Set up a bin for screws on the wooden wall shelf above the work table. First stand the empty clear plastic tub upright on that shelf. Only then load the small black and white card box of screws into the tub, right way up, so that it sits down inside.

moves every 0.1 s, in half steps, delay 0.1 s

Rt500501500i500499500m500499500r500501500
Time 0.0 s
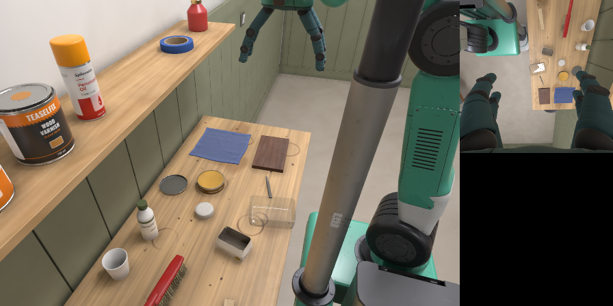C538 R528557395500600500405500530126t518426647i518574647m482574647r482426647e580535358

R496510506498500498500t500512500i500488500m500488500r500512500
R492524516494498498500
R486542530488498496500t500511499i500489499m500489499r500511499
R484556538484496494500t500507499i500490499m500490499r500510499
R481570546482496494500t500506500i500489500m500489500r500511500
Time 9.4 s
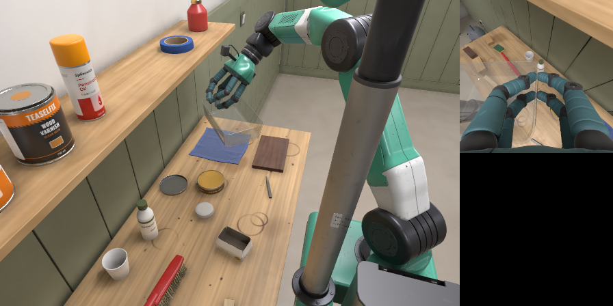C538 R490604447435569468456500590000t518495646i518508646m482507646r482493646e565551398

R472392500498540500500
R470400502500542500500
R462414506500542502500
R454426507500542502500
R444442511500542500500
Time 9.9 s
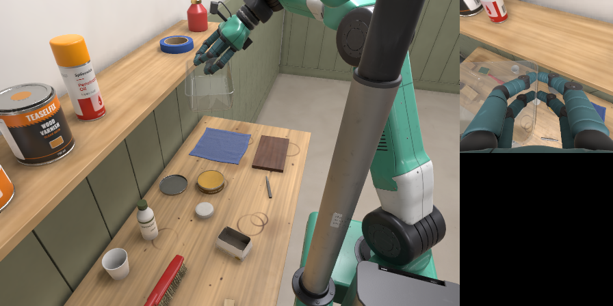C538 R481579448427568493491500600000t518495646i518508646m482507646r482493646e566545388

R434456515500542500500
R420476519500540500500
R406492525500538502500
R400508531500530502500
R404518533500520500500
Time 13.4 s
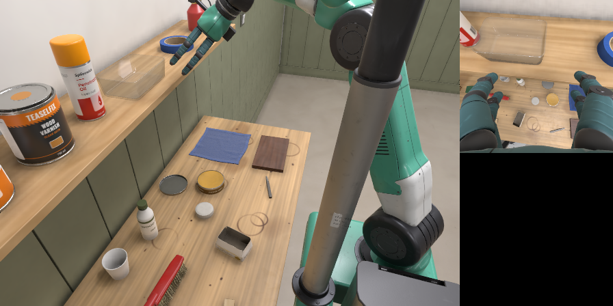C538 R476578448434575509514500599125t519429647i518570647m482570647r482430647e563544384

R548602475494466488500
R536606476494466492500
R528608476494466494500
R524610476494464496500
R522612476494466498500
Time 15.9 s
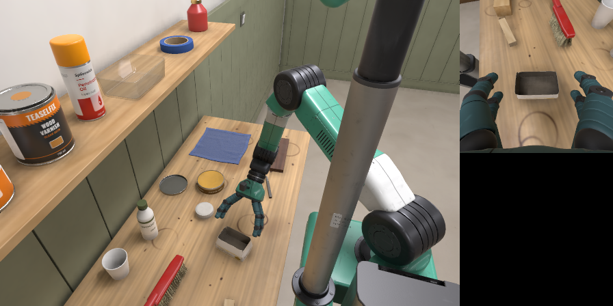C538 R507705410463571440415501553125t519429647i518570647m482570647r482430647e544590425

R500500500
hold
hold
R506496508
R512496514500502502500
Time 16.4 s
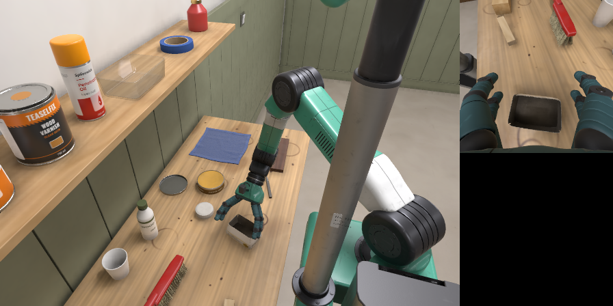C538 R507705410463571440415500553125t519429647i518570647m482570647r482430647e544590425

R516498518
R514504514500502500500
R508504510
hold
hold
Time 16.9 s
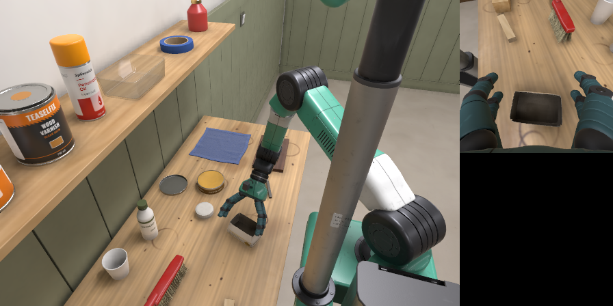C538 R509705414462571440416500554125t519429647i518570647m482570647r482430647e547590427

hold
R510494512500504500500
R520490526500508500500
R530492540500510500500
R533498544500510500500
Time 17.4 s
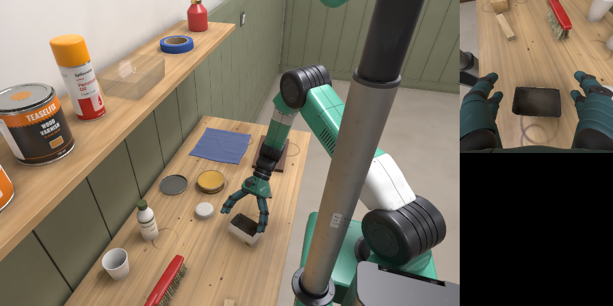C538 R512704417460571442418500557125t519429647i518570647m482570647r482430647e549590428

R530506538500508500500
R522508530500508500500
R512508516
hold
hold
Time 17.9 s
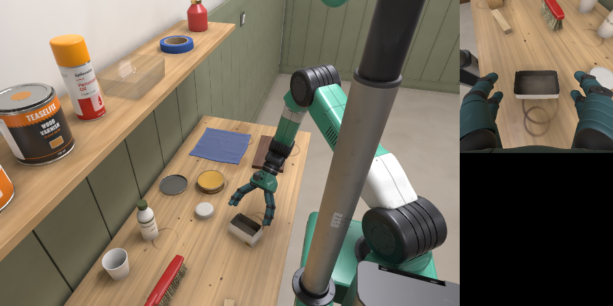C538 R517705424456571444421500562125t519429647i518570647m482570647r482430647e556591432

R500500500
hold
R498510496
R492532488
R488550482500502500500
R484558482
R486554484
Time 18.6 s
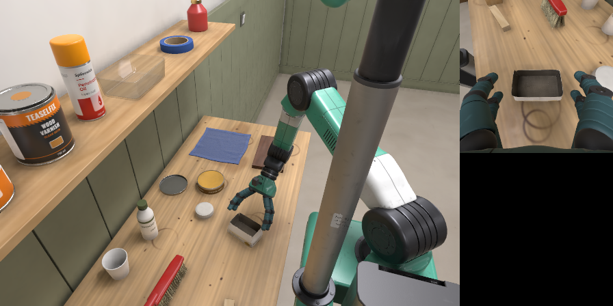C538 R516712422456571445422500562125t519429647i518570647m482570647r482430647e553598434

R490542486
R494526492
hold
R500502500
hold
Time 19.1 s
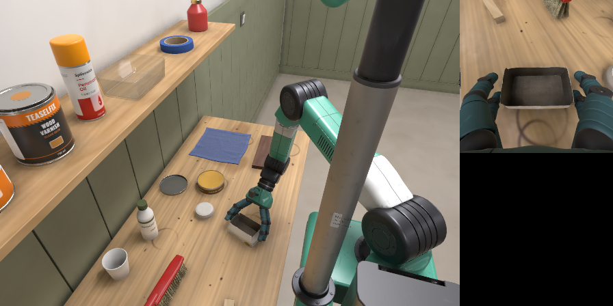C538 R514720420456571445422500562125t519429647i518570647m482570647r482430647e551603435

hold
Rt500512500i500488500m500489500r500511500
hold
Rt500510500i500489500m500489500r500510500
Rt500506500m500503500r500498500
Rt500503500i500495500r500498500
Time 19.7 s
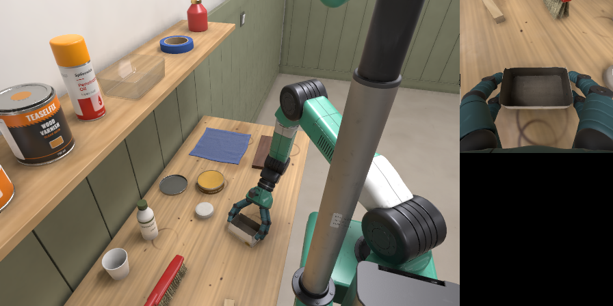C538 R514720420456571445422500562101t519441647i518558647m482563646r482438647e551603435

Rt500492499i500495500
Rt500497500i500495501m500492501r500506501
Rt500503501i500490501m500485502r500512502
Rt500510502i500485501m500481502r500518502
Ri500486501
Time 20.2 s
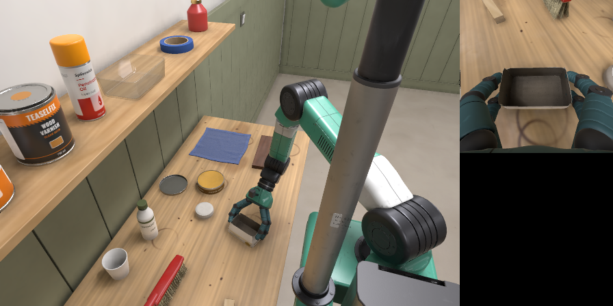C538 R514719420456571445422500562099t519440647i518555647m482561647r482437647e551603435

hold
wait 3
R500486500
R500472500
R498450500
R500438500
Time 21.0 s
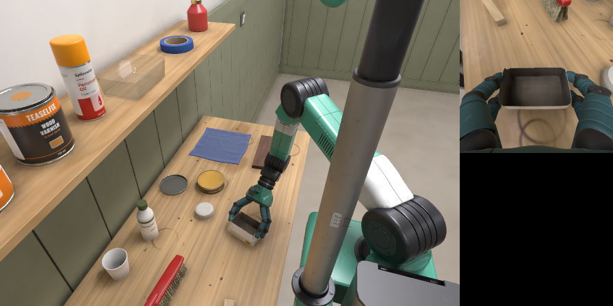C538 R514716420456571445422500562097t519441648i518554647m482560647r482438647e551601434

R500438500
R502448500
R500470500
R500488500
hold
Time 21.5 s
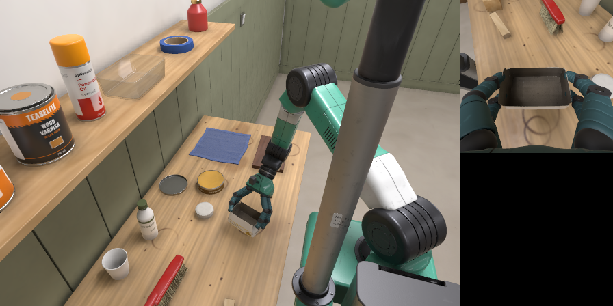C538 R514704420456571445422500562097t519441648i518554647m482560647r482438647e553590430

hold
R494482504500502500500
R488462508500506500500
R482442512500510500500
R478430512500512500500
R472416516500514500500
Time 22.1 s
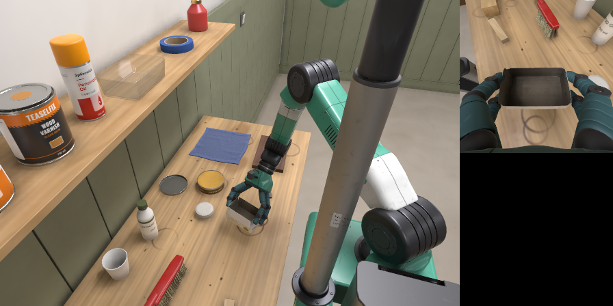C538 R511697422453571447425500566097t519441648i518554647m482560647r482438647e554582426

R470404516500514500500
R468394518500518500500
R468390516500518500500
R468388516500520502500
R468390514500520502500
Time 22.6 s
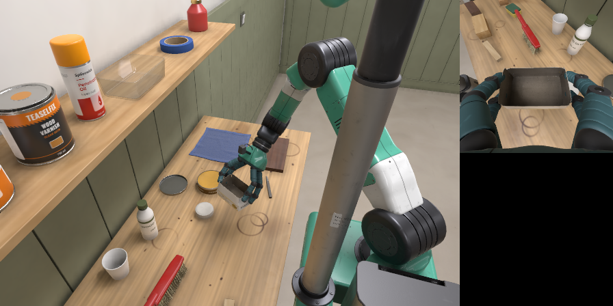C538 R503672426447571454435500576097t519441648i518554647m482560647r482438647e558565413

R470388514498522500500
R470386512500522500500
R472384510500522500500
R474386508500522502500
R474388508500524502500
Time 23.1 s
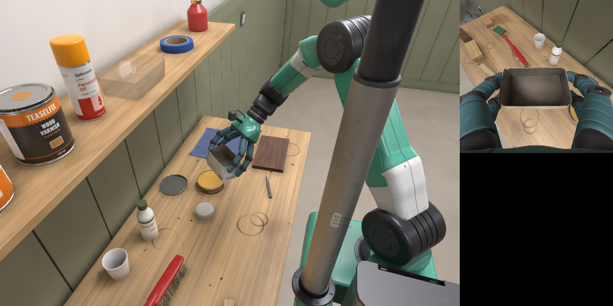C538 R496646429439571464449500586097t519441648i518554647m482560647r482438647e562553401

R474386508500524500500
R476384504500524500500
R478384504500526500500
R480382502500528502500
R480384502500528502500
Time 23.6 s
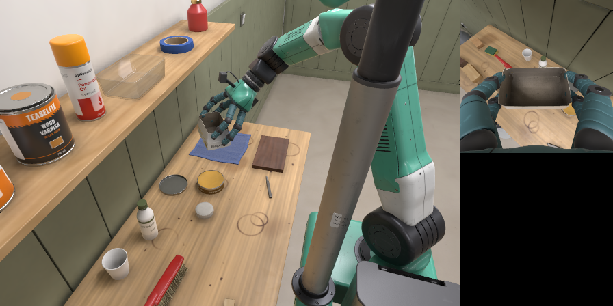C538 R489618431433571478468500595097t519441648i518554647m482560647r482438647e568544386

R478384498500528500500
R476384498500528500500
R472386498500530500500
R466388500500532502500
R454394499500534502500
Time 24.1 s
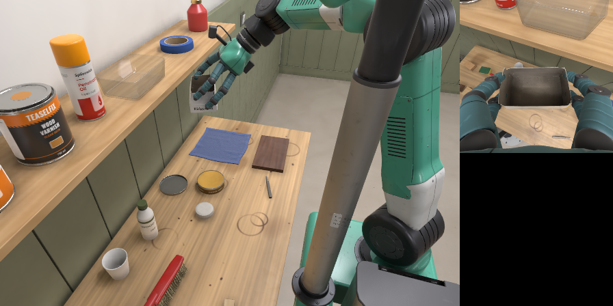C538 R484589431430571495493500600097t519441648i518554647m482560647r482438647e573539374

R440404501500534500500
R420418507500532500500
R406438513500528502500
R396466519498522502500
R394490523500518502500
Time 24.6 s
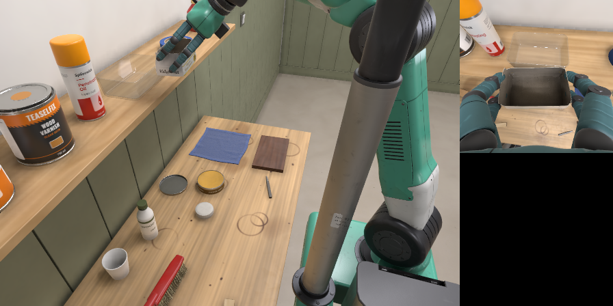C538 R464566433432571516522500598097t519441648i518554647m482560647r482438647e559543377

R404508525500510502500
R420510523500506502500
R442508517500502502500
R458506513
R472504510
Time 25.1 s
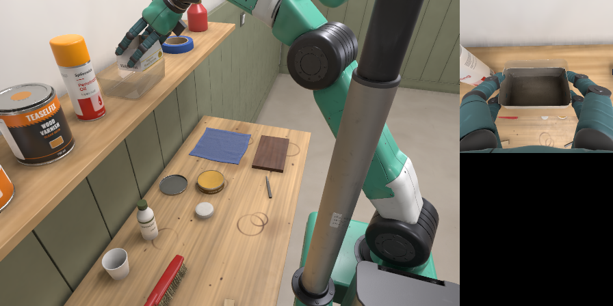C538 R444568439433571520529500596097t519441648i518554647m482560647r482438647e540556386

R480502506
R490500502
Rt500505500r500518502
hold
hold
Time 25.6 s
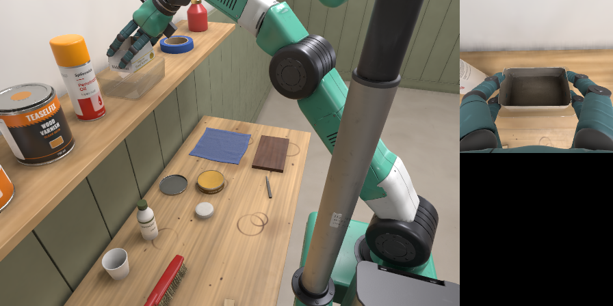C538 R440569440432571520529500596097t519441648i518554647m482560647r482438647e537560389

hold
R494510502
R488524504
R486540504
R488544504
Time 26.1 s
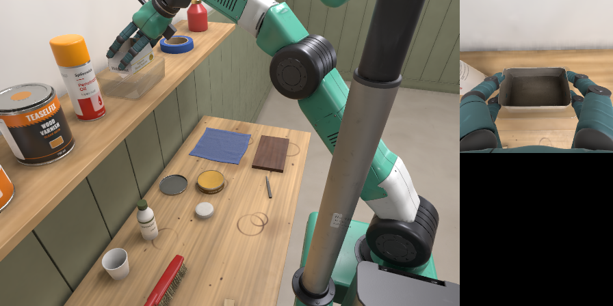C538 R439572441432571520529500596097t519440647i518554647m482560647r482438647e537560388

R494542502
R498538500
R498532500
R500524500
R500514500
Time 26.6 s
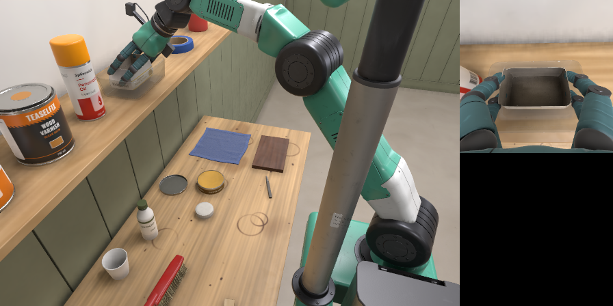C538 R437581441432571520529500596097t519440647i518554647m482560647r482438647e539557386

R502508500
hold
R502502498
hold
hold
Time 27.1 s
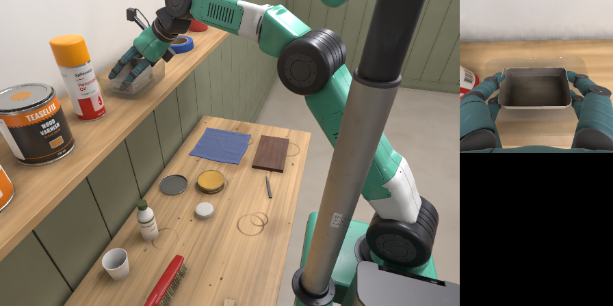C538 R437583441432570520529500596097t519440647i518554647m482560647r482438647e540556386

R500502500t500504501i500491501m500489502r500513502
R500500500t500501501i500497501m500496501r500504501
Rt500499500i500501500m500501500r500499500
Rt500497500i500503500m500503500r500497500
Rt500495500i500505500m500505500r500495500
R500498500t500493500i500512500m500507500r500493500
R506488498t500496499i500510499m500504499r500497500
R514474496m500501499r500502500
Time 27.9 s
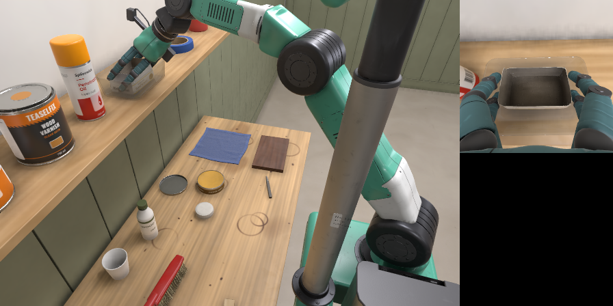C538 R437583441432571520529500596116t519433647i518565647m482568647r482430647e540556386

R528454492
R542442489r500502500
R560438483
R574442477
R588448473
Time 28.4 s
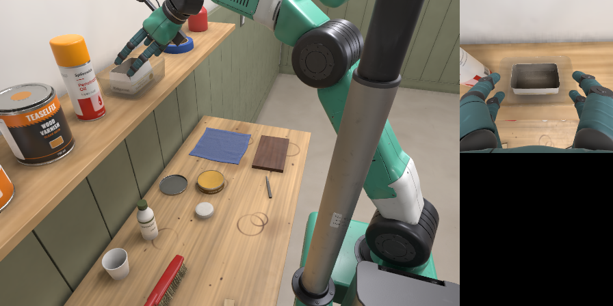C538 R447571438432571520529500596118t519433647i518567646m482567646r482433647e546552383

R594460471
R584474475
R566486481
R536496490
hold
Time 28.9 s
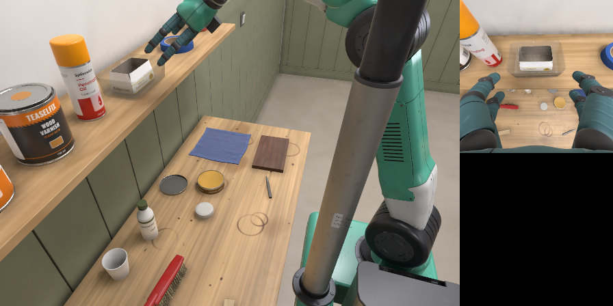C538 R468563432432570520529500596118t519433646i518567646m482567646r482433647e565540372

R500500500
hold
hold
hold
hold
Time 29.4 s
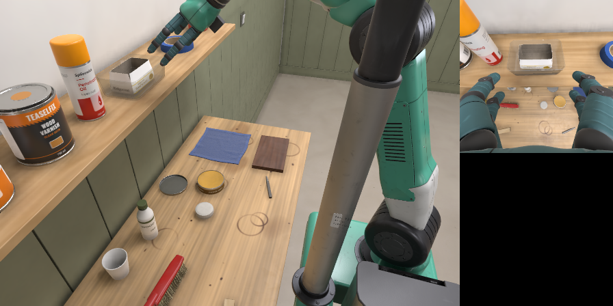C538 R468563432432571520529500596118t519433646i518567646m482567646r482433647e565540372

hold
hold
hold
hold
hold
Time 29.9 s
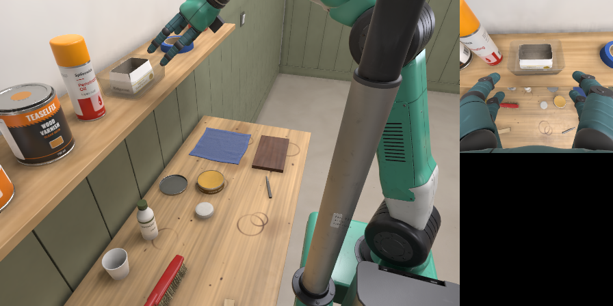C538 R468563432432571520529500596118t519433646i518567646m482567646r482433647e565540372

done
